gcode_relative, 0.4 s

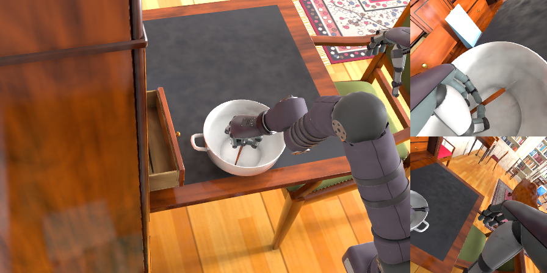R 480 94 402, 0 0 -100, 100 0 0, 114, tips 15 -24 137, 21 109 141, 4 109 141, -13 110 136, -28 111 118. L 566 377 52, 0 0 -100, -57 -82 0, 0, tips 17 -31 122, 17 -50 123, 7 -38 65, -9 -36 58, -23 -36 52. Camera -245 785 1336, 54 -20 -82, -24 -97 7

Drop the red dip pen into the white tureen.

T2 G91 G1 X2.5 Y11.3 Z66.2 A5.3 B5.1 C-2.1 S8.1
T2 M100 (thumb) -0.6 6.6 0.6
T2 M100 (index) -1.1 -9.1 0.2
T2 M100 (middle) 0.0 2.5 7.6
T2 M100 (ring) 0.0 3.1 6.5
T2 M100 (little) 1.1 3.1 5.5
